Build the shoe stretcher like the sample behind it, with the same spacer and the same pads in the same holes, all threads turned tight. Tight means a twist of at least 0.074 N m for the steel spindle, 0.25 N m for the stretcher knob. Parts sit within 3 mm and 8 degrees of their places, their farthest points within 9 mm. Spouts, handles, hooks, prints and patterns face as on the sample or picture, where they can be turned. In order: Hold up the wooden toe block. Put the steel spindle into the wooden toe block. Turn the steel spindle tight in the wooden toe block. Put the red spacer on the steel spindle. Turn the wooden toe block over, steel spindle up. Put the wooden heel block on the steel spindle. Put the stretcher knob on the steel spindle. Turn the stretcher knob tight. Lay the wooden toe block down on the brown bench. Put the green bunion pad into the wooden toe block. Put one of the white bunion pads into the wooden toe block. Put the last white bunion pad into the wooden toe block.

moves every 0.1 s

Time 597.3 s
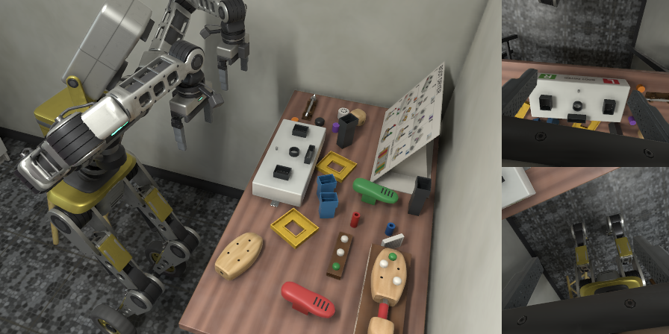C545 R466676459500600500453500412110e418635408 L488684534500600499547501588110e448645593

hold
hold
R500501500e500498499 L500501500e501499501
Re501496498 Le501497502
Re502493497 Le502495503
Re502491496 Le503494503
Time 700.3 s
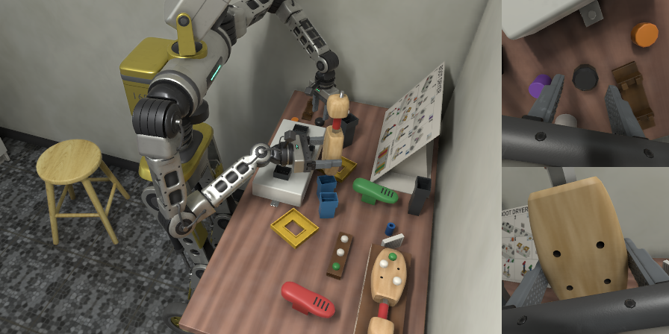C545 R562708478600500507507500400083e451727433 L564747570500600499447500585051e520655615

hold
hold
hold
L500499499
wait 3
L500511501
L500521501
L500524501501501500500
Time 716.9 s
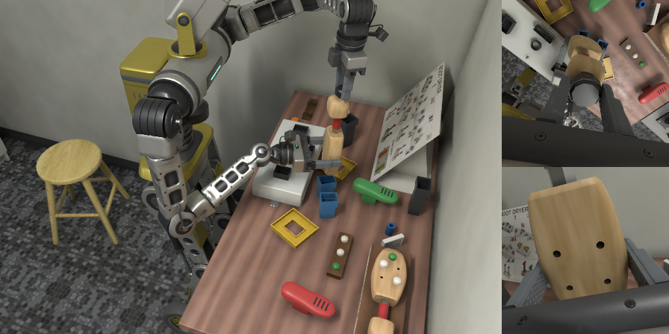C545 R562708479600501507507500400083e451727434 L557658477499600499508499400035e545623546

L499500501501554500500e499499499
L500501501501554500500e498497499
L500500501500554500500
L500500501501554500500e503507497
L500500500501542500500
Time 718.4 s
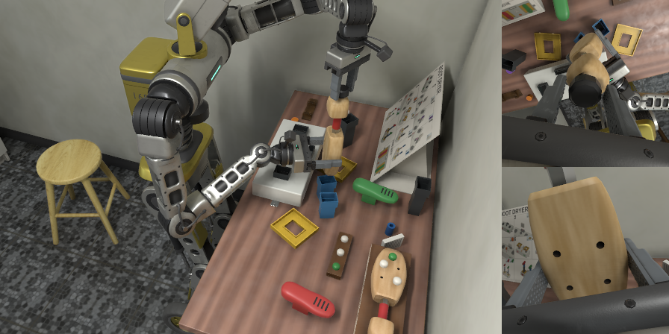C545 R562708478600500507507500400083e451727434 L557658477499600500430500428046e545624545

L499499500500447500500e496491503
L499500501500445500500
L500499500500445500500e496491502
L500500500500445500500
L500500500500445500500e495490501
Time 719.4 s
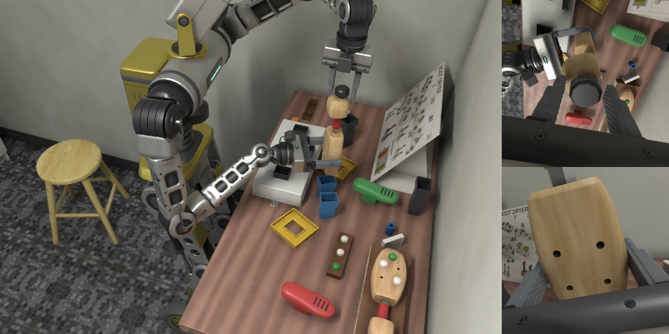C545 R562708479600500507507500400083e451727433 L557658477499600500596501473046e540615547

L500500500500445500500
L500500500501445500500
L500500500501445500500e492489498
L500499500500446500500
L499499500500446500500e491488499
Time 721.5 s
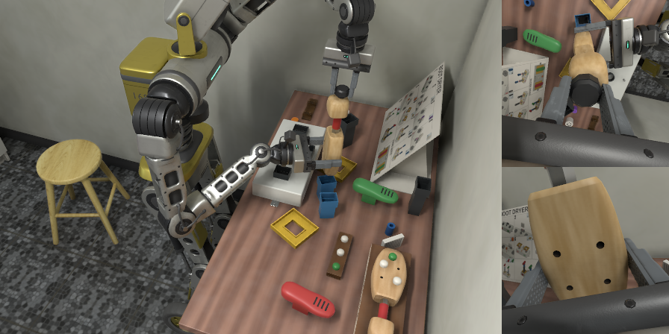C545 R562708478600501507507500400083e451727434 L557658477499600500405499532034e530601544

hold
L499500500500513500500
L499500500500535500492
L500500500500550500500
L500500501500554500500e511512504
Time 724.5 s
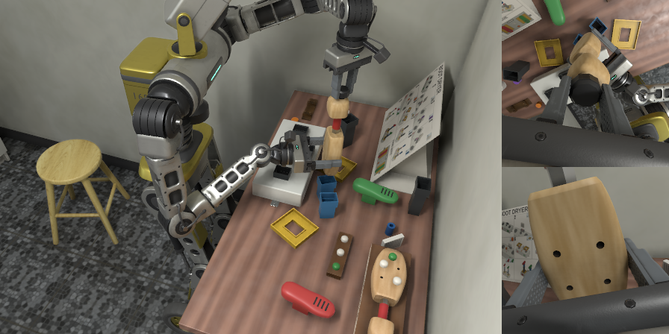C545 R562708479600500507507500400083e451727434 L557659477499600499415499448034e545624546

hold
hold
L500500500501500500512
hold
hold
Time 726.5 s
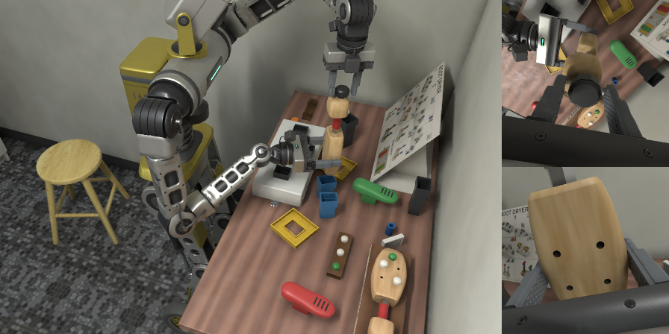C545 R562708478600500507507500400083e451727434 L557659478499600500598501518046e538611547

L499500499500442500500
L499499500500442500500e491488498
L500500500501442500500
L500500500501442500500e489488496
L500500500500442500500
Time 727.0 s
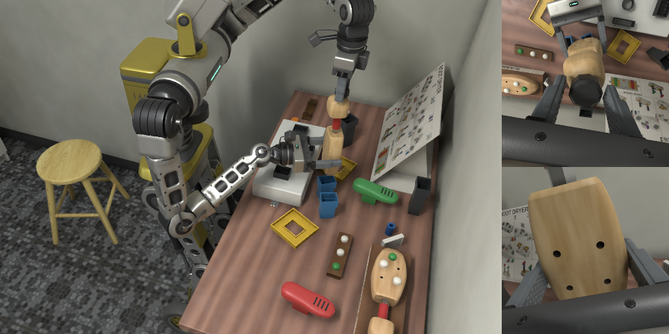C545 R562708478600500507507500400083e451727434 L557659477499600500529500596046e533605545

L499499500500442500500e494493499
L499499501501455500500
L500500501501478500500
L500500500
hold
hold
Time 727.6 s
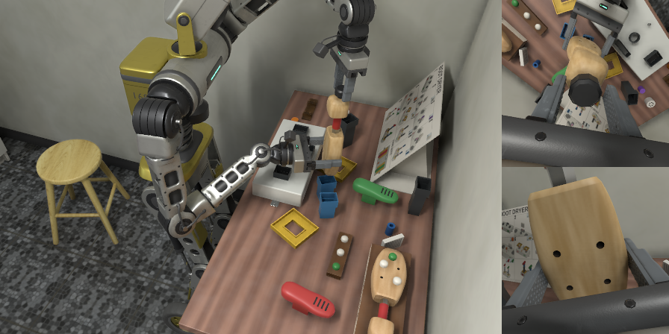C545 R562708478600500507507500400083e451727434 L557659478499600500477499597046e531603544

L500500500500500499481
hold
hold
hold
L499500500499513500500
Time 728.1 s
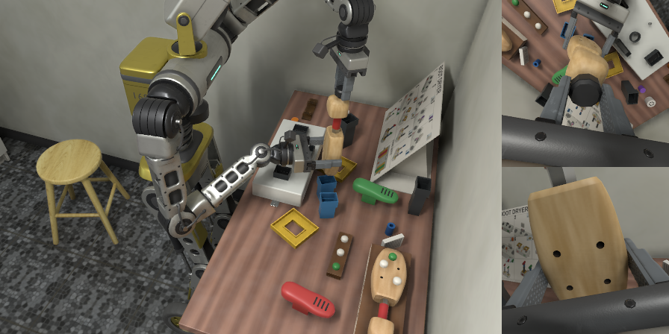C545 R562708478600500507507500400083e451727434 L557659478499600500477499597035e531603545

L499500500499534500500
L500500500500549501500
L500500500500553501500e510512502
L499500500499554501500
L499500500499554501500e508510503
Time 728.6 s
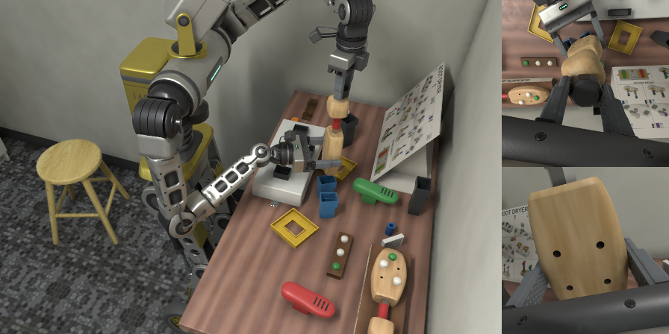C545 R562708478600501507507500400083e451727434 L557659478500600500557500582035e536608546

L499500500499554501500
L499500500500554501500
L499500500500554501500e507511500
L499500500500553501500
L499500500500553501500e506510500
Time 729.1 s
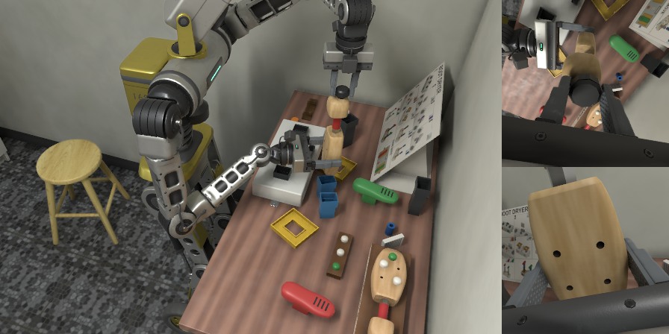C545 R562708478600501507507500400083e451727433 L557659477500600500599500484035e540614547

L499500500500554501500
L499500500500554501500e506510499
L499500501500554501500
L499500501500554501500e505508498
L500500500501554501500
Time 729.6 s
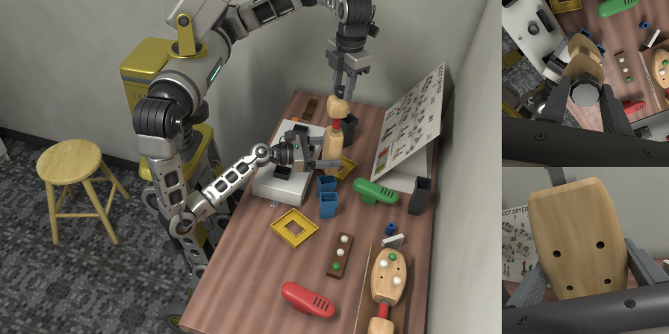C545 R562708479600501507507500400083e451727434 L557659478500600499538499408035e543619547

L499500500501554501500
L499500500501554501500e503508498
L499500501500554500500
L499500501500554500500
L500500501501542500500e502505497
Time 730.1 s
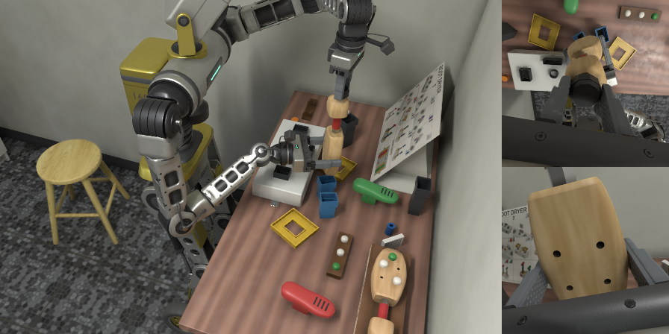C545 R562708478600500505505500400083e451727434 L557659477499600499445499417035e546624546

L500500500501522500500
hold
hold
hold
R499500502500496500511
hold
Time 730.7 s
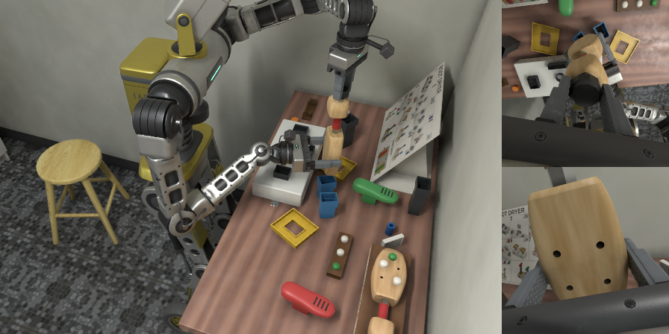C545 R562708478600500504504500400083e451728435 L557659477499600499437499422035e546625546

hold
R500501500
R500495500
R500485500
R500477500
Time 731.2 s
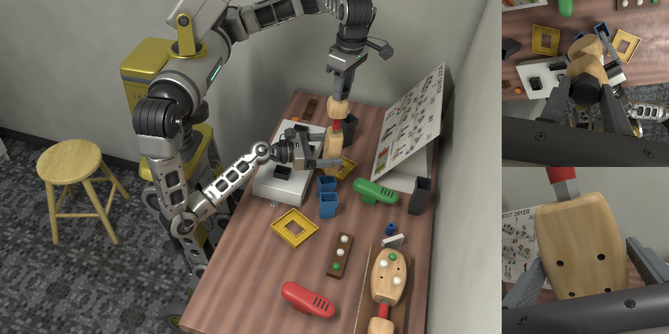C545 R562705479600500507507500400094e452727433 L557659477499600500435499424035e546625546

R500473500500501500500
R500473500
R500475500
R499483500e512497497
R499492500
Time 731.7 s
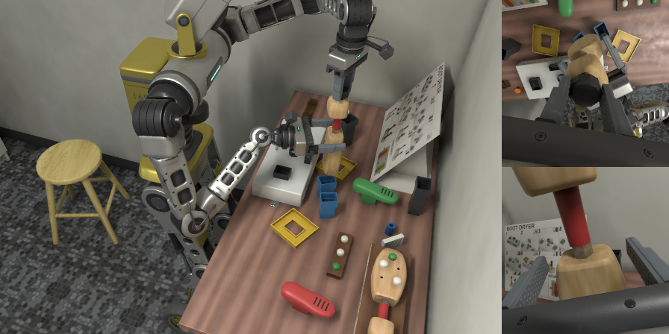C545 R562692479600500506506499400094e460726433 L557659477499600500435499424035e546625546

hold
hold
R500500500500500500460
R500501500500500500460
R500500500500500500460
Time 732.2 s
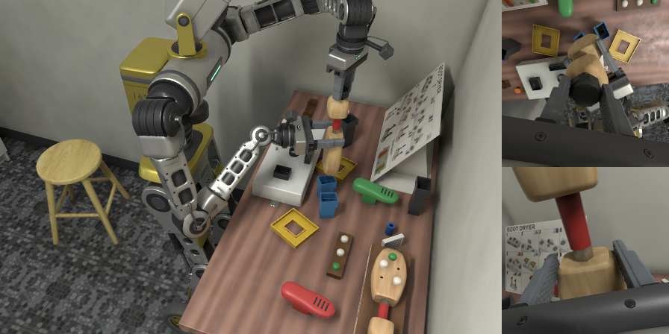C545 R562691479600500506506499400065e460726432 L557659477499600500435499424035e546625546

R500500500500500500490
R500500500500500500490
R500500500500500500490
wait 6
R499500500 L499497500
R499500499 L499496500
hold
hold
hold
L500497501500500500515
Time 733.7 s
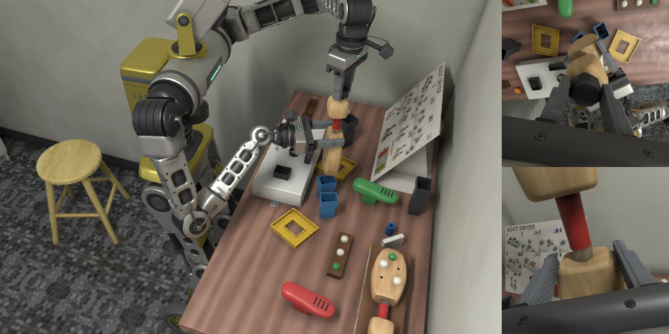C545 R562691478600501506506499400065e460726432 L557659477499600500435499424040e546625546

hold
hold
hold
L499496500e498495498
R500498500500502500500 L499483500e492483497
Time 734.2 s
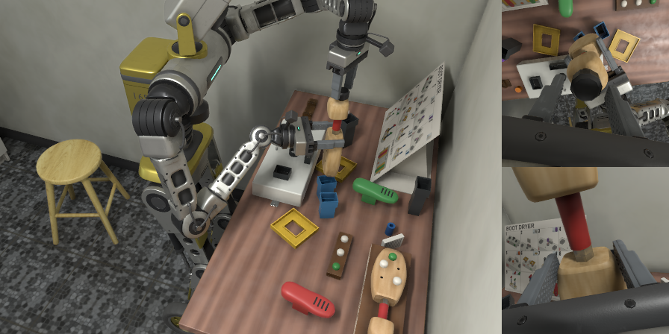C545 R562692478600501506506499400065e460726432 L557656478499600500435499424050e545623546

R500499500500503500500 L497476507e491480504
L491486525e493483526
R499499499498500498500 L486501541e497491545
R496498495491497494500 L483509548e499501551
R492498490484495490500 L481512548e498507551
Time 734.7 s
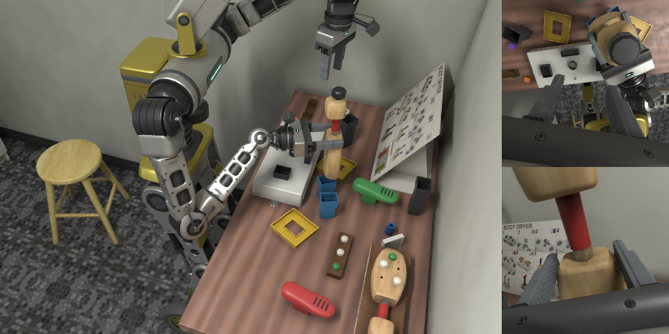C545 R561692477600496507506490401065e459726430 L551654495500600500435499424050e542617562

R489498487478493487500 L481513548e495510550
R487498487474491486500 L482514549e491512549
R486500488472490486500 L482514549e488514548
R487501488472490487500 L484515549501500500500e486517547
R487503489472490489500 L488518549e483520546
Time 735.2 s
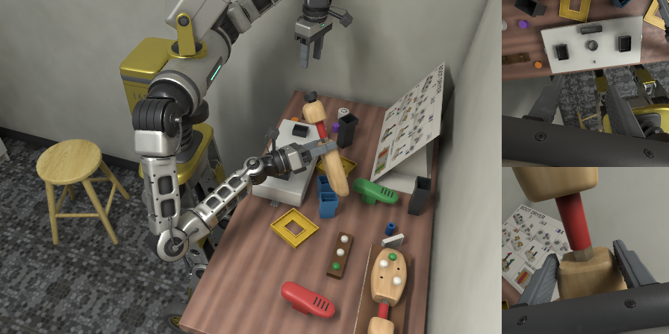C545 R555692470594480528514446417065e450717408 L542661519500600500435500424050e536624589

R487505491471489490500 L494522549e480525545
R487506492471489490500 L501525547e478529542
R487507491472489491500 L509528543e477528536
R486509491472488493500 L516531539
R486511490471488494500 L519529533
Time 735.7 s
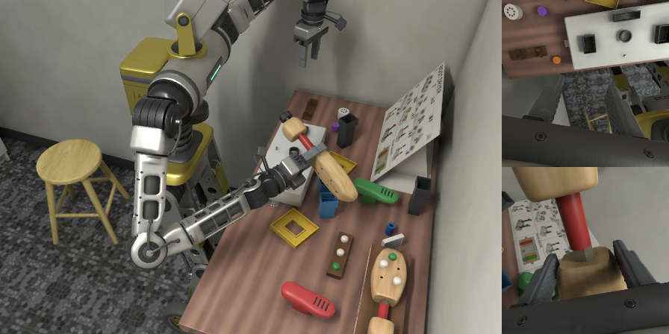C545 R546697464579491561514406468065e440709397 L545677545499600500435499424050e524639610

R486512490471488494500 L518524524
R487513489471487495500 L514517515
R486514488471487496500 L507508507
R486514486472487497500
R485516485472486498500
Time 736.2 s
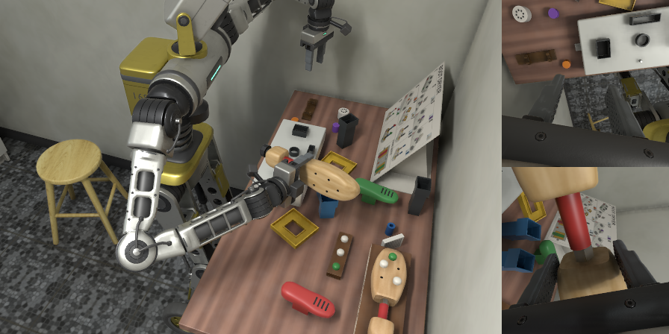C545 R538705457562523575506403525065e439697387 L550683551500600500435500424050e520644615

R485517482471486499500
R485518480471487501500
R484519477471487502500
R483519474471486503500
R483519470472487504500
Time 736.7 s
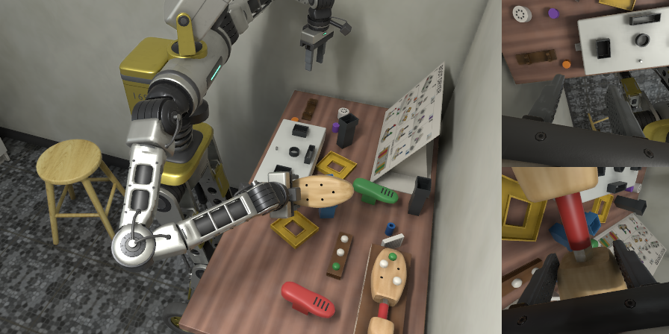C545 R529716445540565564494432573065e442683379 L550683551500600500435500424050e520644615

R482520467472488506500
R481519464471488508500
R480517460471489509500
R479516457472490511500
R477514455472492514500
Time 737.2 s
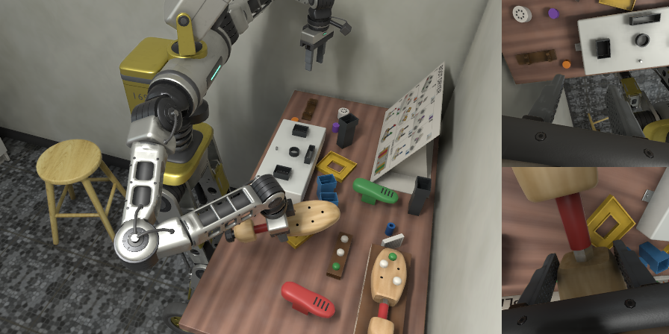C545 R518726423515595525483477596065e445678376 L550683551500600500435500424050e520644615

R478518457475494514500
R483530466481496511500
R489542478487498508500
R494549491494499504500
R498548499
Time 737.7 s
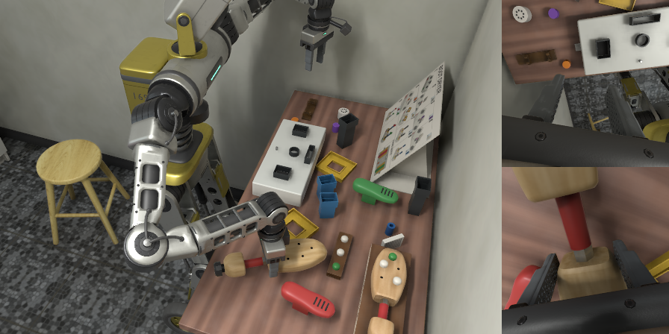C545 R512747409500600500479500598065e447682378 L550683551500600500435500424050e520644615

R500539501
R500527501
R500516501
R500507501
hold
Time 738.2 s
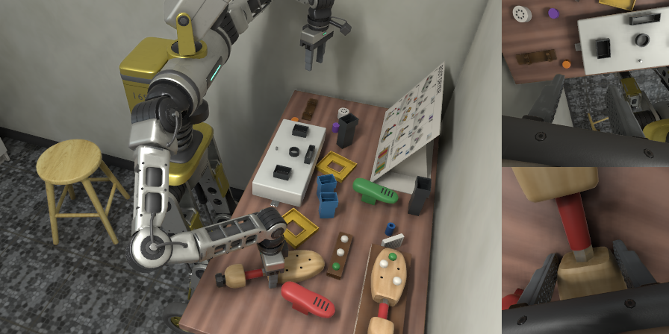C545 R512758409500600500479500598065e448687381 L550683551500600500435500424050e520644615

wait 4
L501501500
hold
L500501500
hold
hold
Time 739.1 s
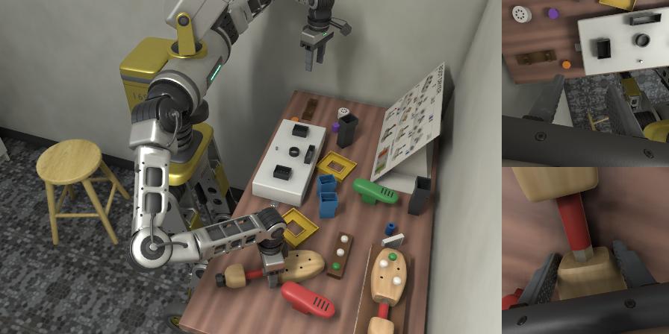C545 R512758409500600500479500598065e448687381 L550683551500600500435500424050e520644615

R499501501500500500518
hold
hold
hold
R501494499
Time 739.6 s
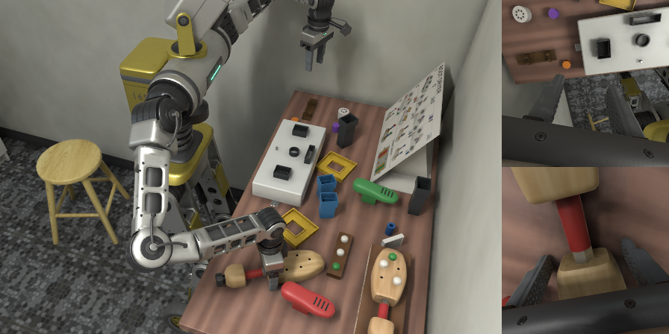C545 R512758410500600500479500598083e448688381 L550683551500600500435500424050e520644615

R501482499
R502469500
R504458501500499500500
R513457501500496500460
R529468501500492500460
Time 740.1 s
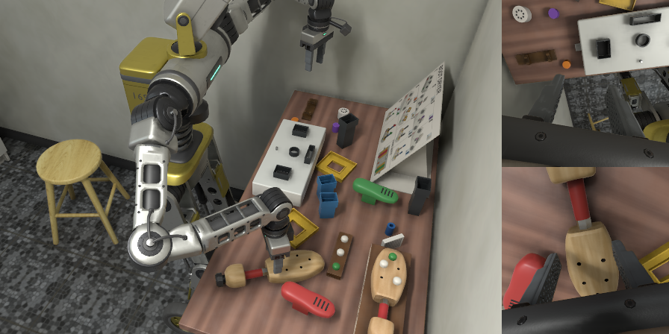C545 R516739410500600500475501597047e450683378 L550683551500600500435500424050e520644615

R542482502501489501468
R549494503500489501500
R551501504500489500500
R551504503500489500500
R551504502499489500500
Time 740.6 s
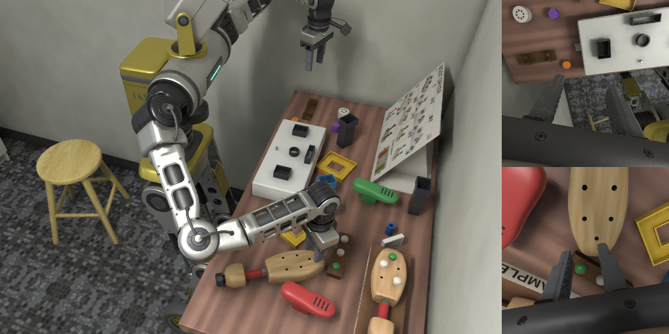C545 R540737412499600501457499590031e473689387 L550683551500600500435500424050e520644615

R551505503499489499500
R544509503500490499500
R527517501500494499500
R512519500
R503513499500499499500
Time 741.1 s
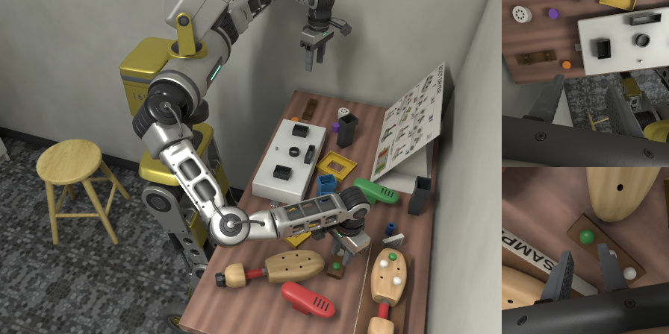C545 R559744413500600500445499583031e489689397 L550683551500600500435500424050e520644615

hold
hold
R500500500
R500504500
R500513501
R500520501
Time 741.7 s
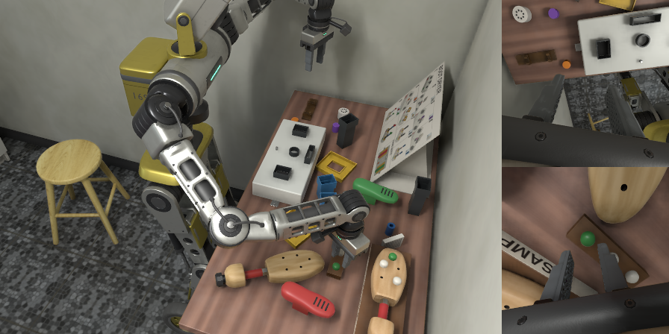C545 R559747413500600500444500583031e488690397 L550683551500600500435500424050e520644615

R501521501
R500517501
R500509500
hold
R500500500
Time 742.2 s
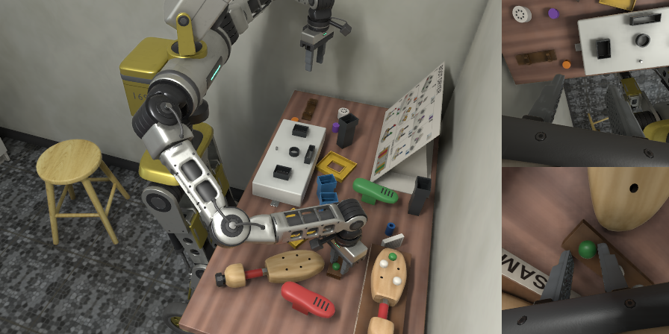C545 R559754413500600500444500583031e489692399 L550683551500600500435500424050e520644615

R500500500500500500469
hold
hold
hold
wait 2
R500488500
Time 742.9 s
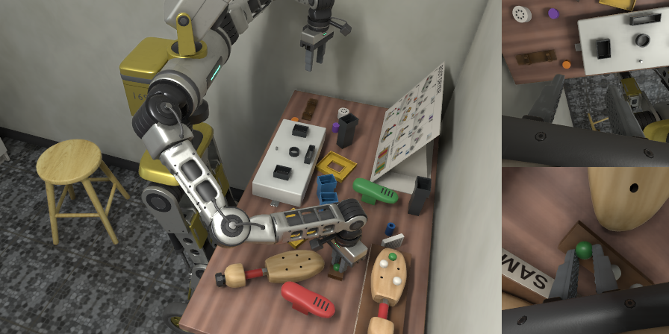C545 R559753413500600500444500583018e489692399 L550683551500600500435500424050e520644615

R497475501
R487467502
R476466504
R466474506e475498482
R462486507
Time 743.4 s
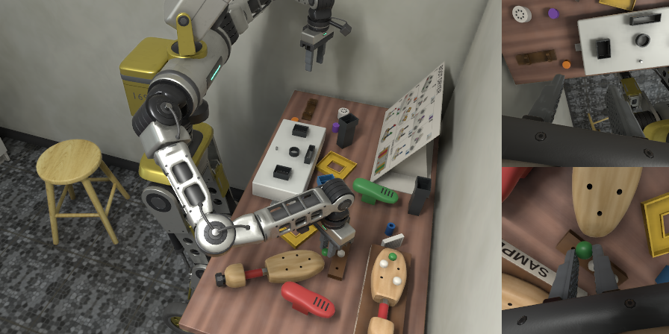C545 R548738415501600500444500583018e481689391 L550683551500600500435500424050e520644615

R469500505
R479508504
R490508502
R497503501
hold
R500500500
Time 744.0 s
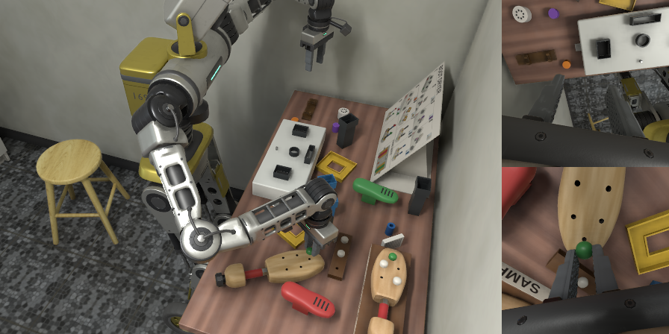C545 R540740416500600500444500583018e474690388 L550683551500600500435500424050e520644615

R500501500
R501508500
R502516500
R501515500
R500511500
